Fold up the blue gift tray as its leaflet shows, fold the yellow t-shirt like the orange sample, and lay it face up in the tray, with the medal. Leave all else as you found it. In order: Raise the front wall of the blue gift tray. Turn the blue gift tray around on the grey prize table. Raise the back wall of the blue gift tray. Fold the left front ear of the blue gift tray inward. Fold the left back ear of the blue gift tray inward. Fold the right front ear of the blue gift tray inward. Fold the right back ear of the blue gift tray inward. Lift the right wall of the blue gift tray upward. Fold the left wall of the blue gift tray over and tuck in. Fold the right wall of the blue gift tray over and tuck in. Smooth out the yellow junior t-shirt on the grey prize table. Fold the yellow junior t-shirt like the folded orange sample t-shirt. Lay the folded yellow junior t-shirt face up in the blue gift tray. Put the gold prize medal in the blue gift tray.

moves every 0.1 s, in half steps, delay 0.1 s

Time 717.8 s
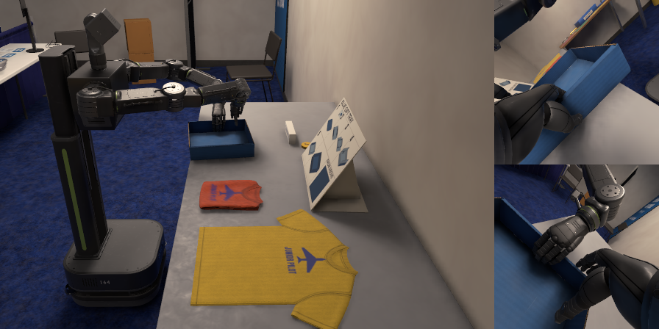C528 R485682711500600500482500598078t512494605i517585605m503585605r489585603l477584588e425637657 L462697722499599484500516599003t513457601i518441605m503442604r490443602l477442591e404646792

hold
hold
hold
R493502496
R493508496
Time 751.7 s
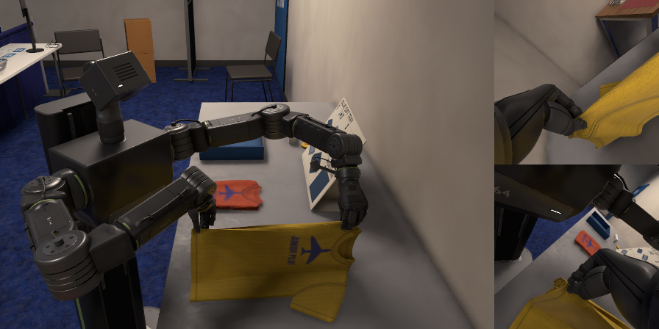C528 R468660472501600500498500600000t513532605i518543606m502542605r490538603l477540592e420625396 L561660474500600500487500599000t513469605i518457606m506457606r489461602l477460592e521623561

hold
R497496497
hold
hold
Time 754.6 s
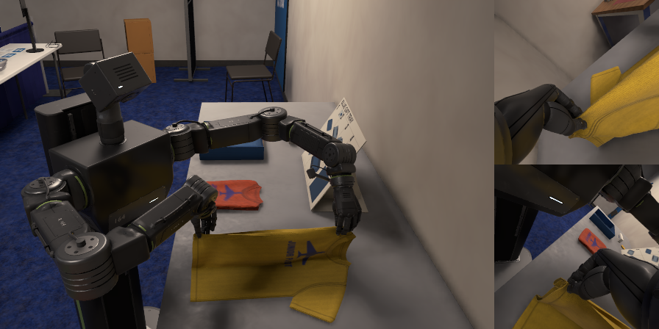C528 R467673483500600500497500600000t512532605i518543606m502542605r490538603l477540592e427629400 L561673486500600500487500599000t513469605i518457606m506457606r489461602l477460592e519629571

R497524529 L495522527
R497524529 L497524529
R497524529 L497524529
R495522527 L497524529
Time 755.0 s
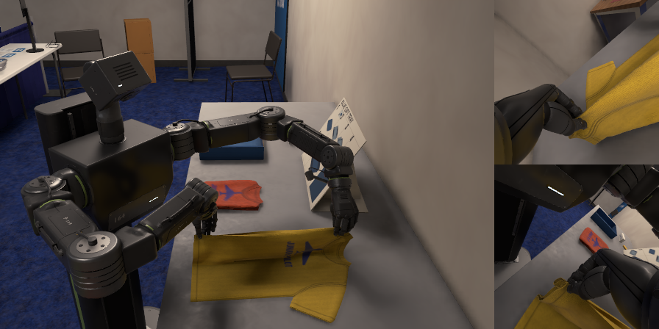C528 R467677488500600500497500600000t512532605i518543606m502542605r490538603l477540592e430630403 L561677491500600500487500599000t513469605i518457606m506457606r489461602l477460592e517631575

R495524527 L498522527
R494524529 L498522527
R497524529 L497522529
R497522529 L497522529
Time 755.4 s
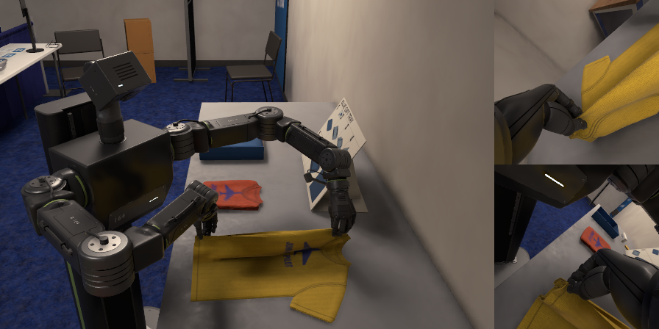C528 R467681493500600500497500600000t512532605i518543606m502542605r490538603l477540592e434632406 L561681495500600500488500599000t513469605i518457606m506457606r489461602l477460592e516632578

R497524529 L497522529
R495524527 L495522527
R495524527 L497524529
R497524529 L497522529
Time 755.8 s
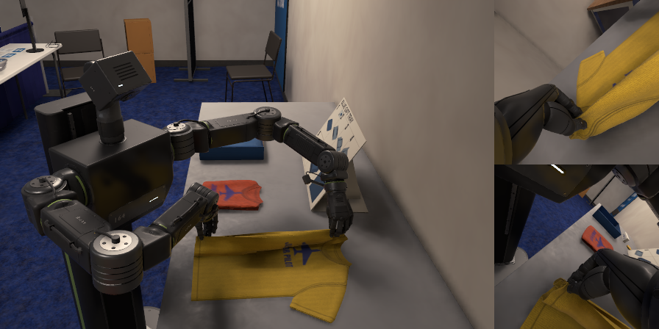C528 R467685498500600500497500600000t512532605i518543606m502542605r490538603l477540592e436634408 L560685500500600500487500599000t513469605i518457606m506457606r489461602l477460592e514634581

R497524529e521504522 L497522529
R497524529 L497522529
R495522527 L498524527500500500500
R495522527 L498524527
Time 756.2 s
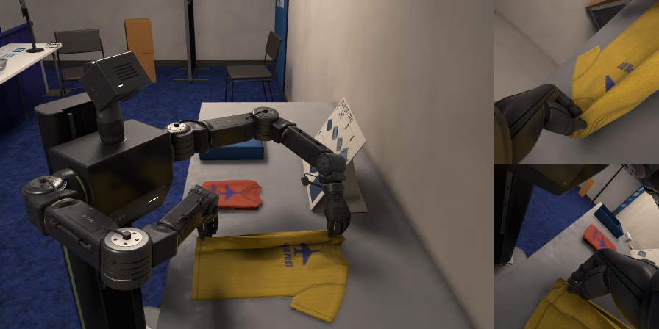C528 R466690503500600499497501600000t513532605i518543606m502542605r490538603l477540592e440635412 L560689505500600500488500599000t513469605i518457606m506457606r489461602l477460592e513635584

R495524527 L495524527
R497524529 L495522527
R497524529 L497522529
R497522526 L498520527
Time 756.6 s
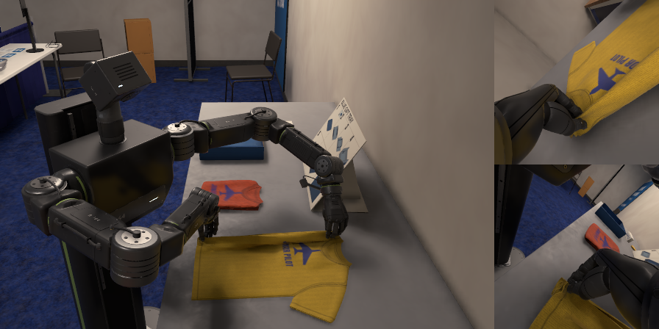C528 R466694508500600500497500600000t513532605i518543606m502542605r490538603l477540592e444637417 L560694510500600500487500599000t513469605i518457606m506457606r489461602l477460592e510637588

R496516517 L497514519
hold
hold
Rm502488494
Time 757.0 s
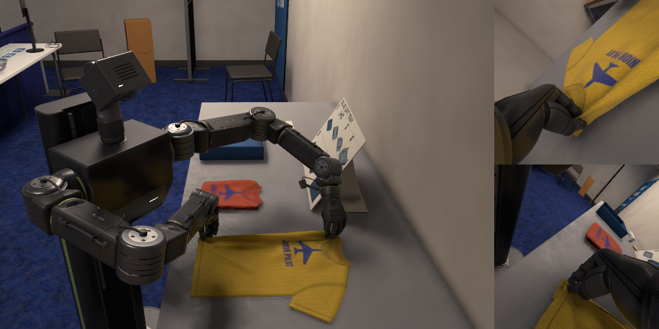C528 R466696511500600500497500600000t513532605i518543606m502542605r490538603l477540592e445638419 L560696513500600500487500599000t513469605i518457606m506457606r489461602l477460592e510637589

hold
R499500502t506538477r500501500 L499498502t505461476i497524487
R499500502502502501500t503527486i498488494m500497497r499508501l498505501 Lt503472486i498514494m498504497r499493501l498495501
R500498503t501501497i499508500m499514500r499519501l497518502 L499498502t500498497i500493500m499488500r499483502l497481502
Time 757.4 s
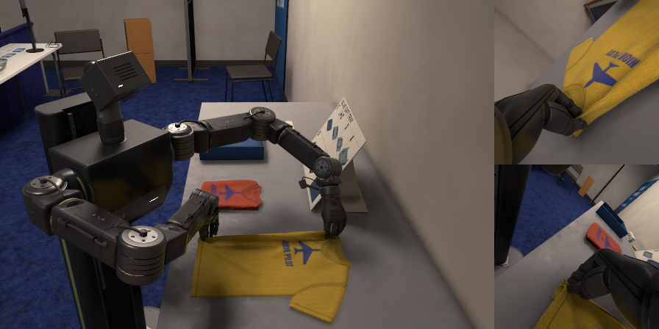C528 R466696511500600500497500600000t513532605i517544606m503543606r490540603l477541592e445639419 L560696513500600500487500599000t514469605i520457606m505456606r489460602l476459592e510637589

R500498503t500481500i500521500m500525501r499529501l499526500 L497496503t499518500i499479500m498478500r499476501l499475500
R501498506t501475501i502520500m501521500r500520500l501520499 L499496504t498522500i496476499m499480499r500480500l502477498
R499496507t500476501i501518499m501514499r501509498 L498496506t499522500i497480498m499486499r502490498l503487498
R498496509t500490500i501508499m500505499r501504498l502507499 L496496507t500509500i499492499r501493498l502494499
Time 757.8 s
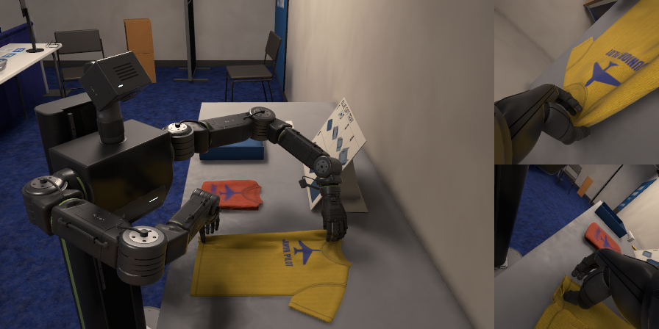C528 R467696512499600500498500600041t513512605i517566606m504566606r489565603l476565592e445639419 L560696514500600500487500599041t512487605i518434605m503434605r489436603l476432592e509637589

R496494507t500498499i500502499 L496494507t500502500m500498500
R496494507t500501500 L496492507
R498492506t500501500m500499500 L499490507r500499500
R498490506 L498488506i500501500
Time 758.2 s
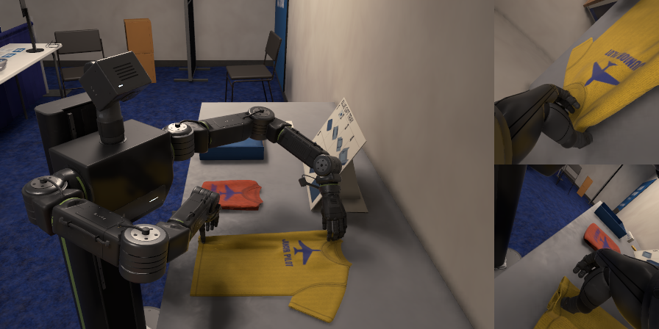C528 R467695513499600500498500600045t513510604i518568605m503568605r490568602l477570592e446638420 L560695515500600500487500599045t513490605i518432605m503432605r489432602l477430592e509637590

R499484504 L498482506
R497478503 L496478505
R497470500 L497470500
R497462495 L497462495
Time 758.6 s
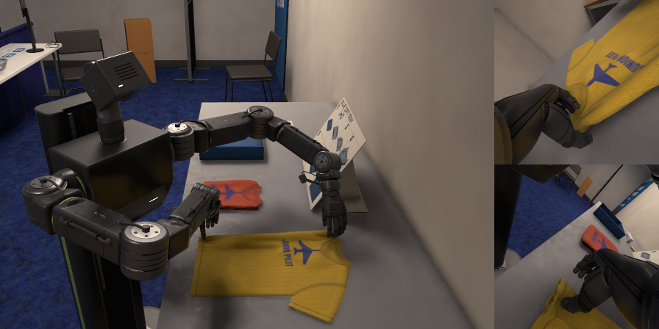C528 R467693514499600500498500600044t513511604i517568605m503567605r490568602l477570592e446637421 L560693516500600500487500599045t513489605i518432605m503432605r489432602l477430592e508636591

R497454485 L498452483
R499448470e492490488 L497446469e513484482
R498448449e469474459 L498446449e521484468
R496454429 L498452431e528482453
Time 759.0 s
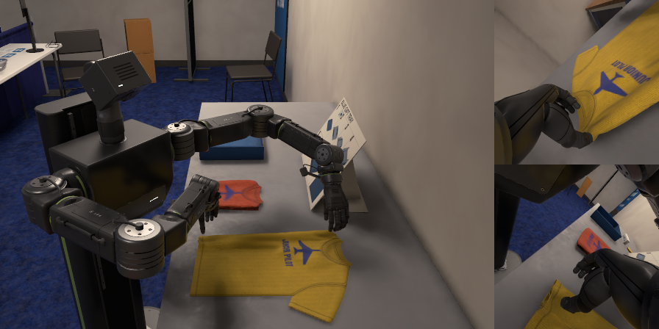C528 R467685511499600500498500600044t513511604i517568605m503567605r490568602l477570592e445634419 L560685512500600500487500599045t513489605i518432605m503432605r489432602l477430592e509635590

R498466412 L498464412
R497476409 L497474409
R498488433 L498486433
hold
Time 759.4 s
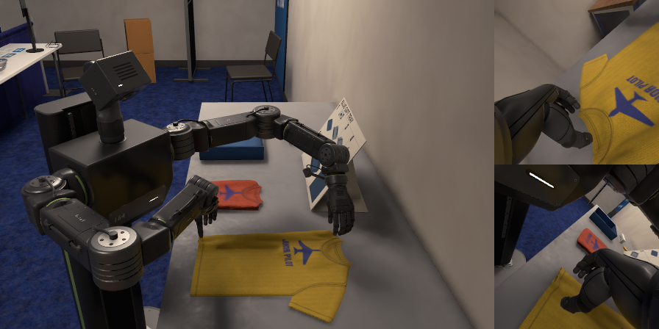C528 R467679496500600501498499600044t513511604i517568605m503567605r490568602l477570592e436632408 L560679498500600500488500599045t513489605i518432605m503432605r489432602l477430592e514632581

hold
hold
hold
hold
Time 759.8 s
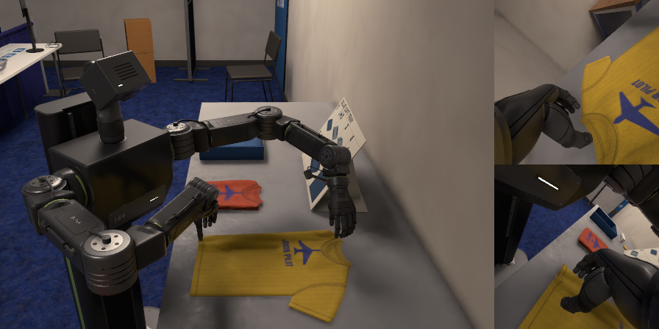C528 R467679494499600500498500600044t513511604i517568605m503567605r490568602l477570592e434632406 L561679496500600500487500599045t513489605i518432605m503432605r489432602l477430592e515632579

R497498497
R497498497
R498498499
hold
hold
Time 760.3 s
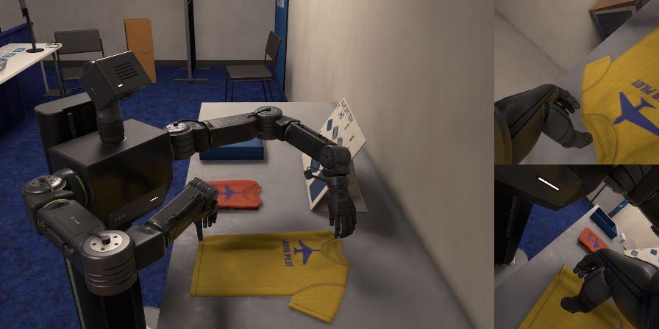C528 R467679494499600500498500600044t513511604i517568605m503567605r490568602l477570592e434632406 L561679496500600500487500599045t513489605i518432605m503432605r489432602l477430592e515632579

R497510479 L497506479
R496520461 L495516459
R496528445 L493524442
R497528441500502497500 L491528438
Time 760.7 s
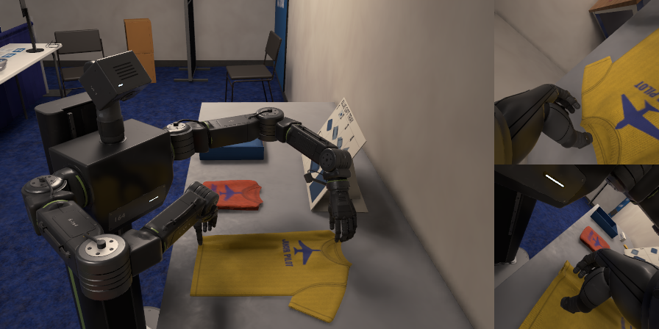C528 R467681488499600500498500600044t513511604i517568605m503567605r490568602l477570592e430634403 L560681490500600500488500599045t513489605i518432605m503432605r489432602l477430592e517633574

R499530442 L492528441
R499532445498500499500 L492528444
R498538452e470518480 L496536452e514506455
R498546459 L498546459
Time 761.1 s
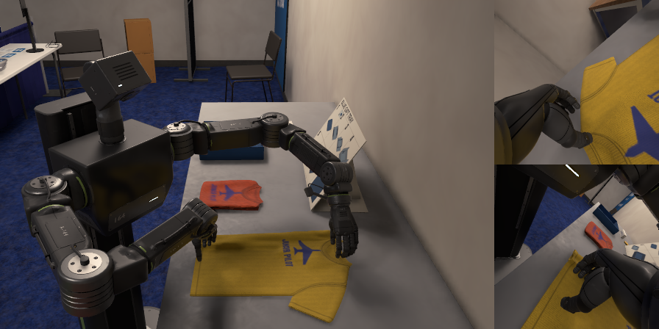C528 R467686480500600500498500600044t513511604i517568605m503567605r490568602l477570592e425638399 L560686482500600500487500599045t513489605i518432605m503432605r489432602l477430592e519634568

R497554472 L497554472
R497556482 L497556482
R498540490 L498538490
L498518496
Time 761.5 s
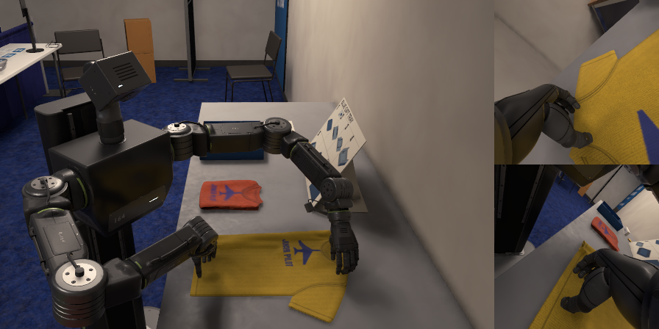C528 R467696475500600500498500600044t513511604i517568605m503567605r490568602l477570592e421642397 L560695477499600500487500599045t513489605i518432605m503432605r489432602l477430592e521636563

hold
R497500500
L497498500
hold
hold
R499498502
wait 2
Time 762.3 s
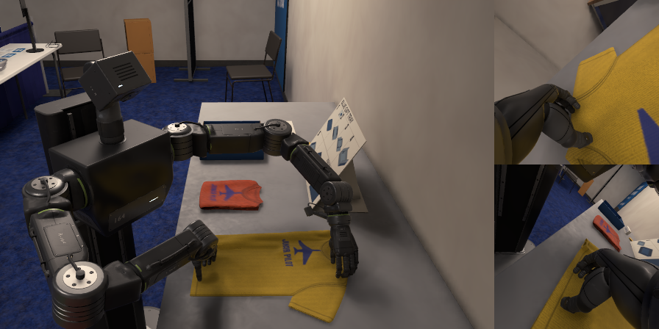C528 R468697475500600500498500600044t513511604i517568605m503567605r490568602l477570592e421643397 L560697476500600500487500599045t513489605i518432605m503432605r489432602l477430592e521637562

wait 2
R497500500 L497500500
R497504500 L497504500
R497506500 L497506500
R497506500 L497506500
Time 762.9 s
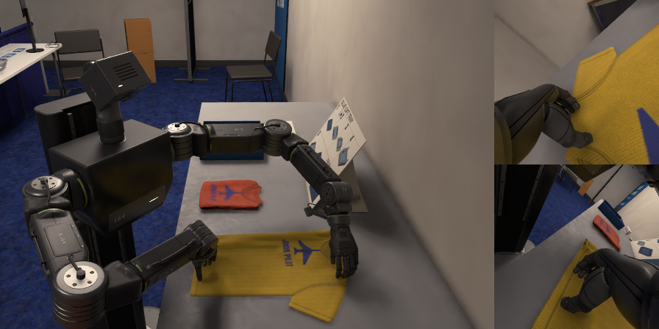C528 R468697475500600500498500600044t513511604i517568605m503567605r490568602l477570592e421644397 L560697476500600500487500599045t513489605i518432605m503432605r489432602l477430592e521638562

R497506500 L497504500
L497504500
R497504500
hold
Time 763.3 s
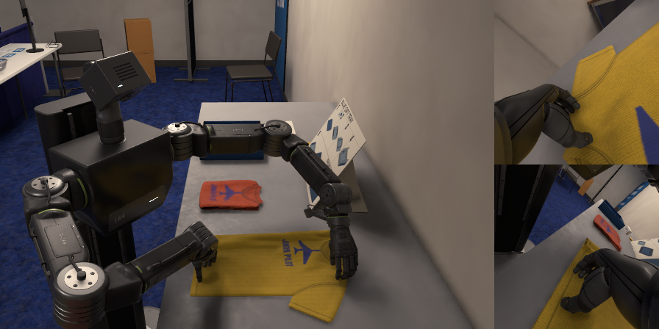C528 R467698475500600500498500600044t513511604i517568605m503567605r490568602l477570592e421644397 L560698476500600500487500599045t513489605i518432605m503432605r489432602l477430592e521638562

Rm500501500
Rt500501500 Lt500499500
Lm500501501
Rt500503500i500497500m500498500r500497500l500498500 L497502500t500497500i500503501m500503501r500503500l500502500
R497502503t500505500i500495500m500495500r500495500l500496500 L497502503t500495500i500505500m500505500r500505500l500504500
R498504506t500505500 L498504506i500505500m500506500l500504500
R499504507t500505500i500495500m500495500r500495500l499496500 L498504509t500495500i500506500m500506500r500505500l500504500
R498504509t500504500i500496500m500496500r500495500l499496500 L498504509t500495500i500505500m500505500r500505500l500504500
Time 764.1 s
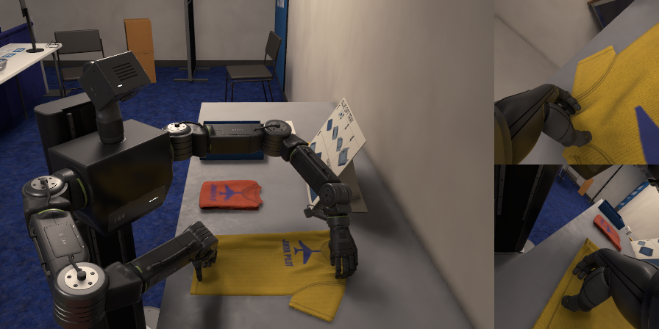C528 R467698475500600500498500600038t512513604i517564605m503564605r490564602l477567592e421644397 L560698477500600500487500599038t513486605i518436605m503436605r489436602l477434592e521638562

R498504509t500504500i500496500m500496500l500496500 L498504509t500495500i500505500m500505500r500505500l500504500
R498504509t500505500i500496500m500496500r500496500l500496500 L498504509t500495500i500506500m500505500r500505500l500504500
R499504507i500496501m500496501r500496500l500495500 L498506509t500495500i500505500m500505500r500505500l500504500
R498506506t501505500i500496501m500496501r500496500 L498506509t499495500i500505500m500505500r500505500l499504500
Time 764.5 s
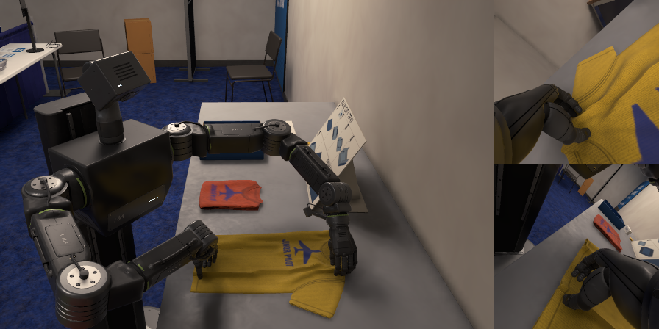C528 R467698477500600500498500600029t512517605i517558605m503558605r490558602l477561592e423644398 L560698478500600500487500599025t513481605i518443605m503443605r489443602l477439592e521638563

R498506506t501505500i500496500m500496500r500496500l500495500 L498504509t499495500i500506500m500505500r500505500l499505500
R498504506t500505500i500494500m500495500r500496500l500495500 L498504509t499495500i500505500m500505500r500505500l500505500
R499504507t500506500i500494500m500495500r500496500l500494500 L498506509t499495500i500506500m500505500r500505500l500505500
R498504509t500506500i500495500m500495500r500496500l500494500 L498506509t500494500i500506500m500505500r500505500l500506500
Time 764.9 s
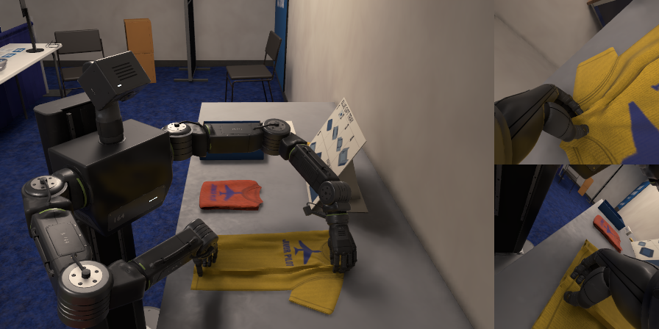C528 R467698478500600500498500600020t512520605i517553605m503553605r490554602l477556592e423645398 L559698479500600500487500599015t513476605i518449606m503449605r489448602l477444592e521638564

R498506509t500506500i500494500m500495500r500496500l500494500 L498506509t500494500i500506500m500505500r500505500l500505500
Rt501506500i500494500m500495500r500496500l500494500 L498506509t500494500i500506500m500505500r500505500l500506500
R498504506t501507500i500494500m500495500r500495500l500494500 Lt499494500i500507499m500505500r500505500l500506500
R498504506t501507500i500494499m500495500r500495500l500494500 L498506506t499493499i500507498m500506500r500505500l500506500
